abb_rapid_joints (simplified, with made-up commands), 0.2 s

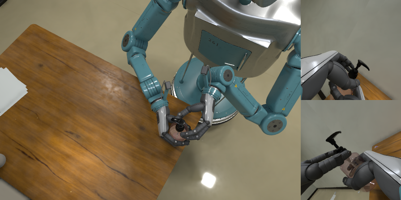R joints 45 25 -42 110 49 -27 75, 562 45 118, -4 99 -13, 100 4 1, 18, tips 17 26 122, 21 64 124, 4 53 124. L joints 54 11 -62 130 -36 -95 129, 560 10 184, 78 -57 -25, -61 -79 -11, 38, tips 15 -20 124, 22 -73 126, 4 -73 125. Torso joints 121. Camera 824 55 950, -35 -21 -91, -51 86 0
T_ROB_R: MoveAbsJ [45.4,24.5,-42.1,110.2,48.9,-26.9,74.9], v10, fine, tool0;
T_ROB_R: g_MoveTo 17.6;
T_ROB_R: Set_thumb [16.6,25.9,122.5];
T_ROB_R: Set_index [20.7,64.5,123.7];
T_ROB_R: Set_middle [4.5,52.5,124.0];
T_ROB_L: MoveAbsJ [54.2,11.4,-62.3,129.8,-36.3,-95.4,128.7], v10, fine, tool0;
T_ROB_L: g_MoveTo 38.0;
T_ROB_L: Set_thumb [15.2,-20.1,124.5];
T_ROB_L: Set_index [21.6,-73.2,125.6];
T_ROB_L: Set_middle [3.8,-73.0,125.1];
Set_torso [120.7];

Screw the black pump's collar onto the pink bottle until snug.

T_ROB_R: MoveAbsJ [45.4,24.5,-42.1,110.2,48.9,-27.0,74.8], v10, fine, tool0;
T_ROB_R: g_MoveTo 2.6;
T_ROB_R: Set_thumb [18.7,49.0,116.4];
T_ROB_R: Set_index [20.1,54.9,121.1];
T_ROB_R: Set_middle [4.9,43.1,119.7];
T_ROB_L: MoveAbsJ [54.3,11.6,-62.2,130.1,-36.0,-95.4,128.5], v10, fine, tool0;
T_ROB_L: g_MoveTo 30.1;
T_ROB_L: Set_thumb [15.2,-26.1,124.5];
T_ROB_L: Set_index [21.6,-67.2,125.6];
T_ROB_L: Set_middle [3.8,-68.0,125.1];
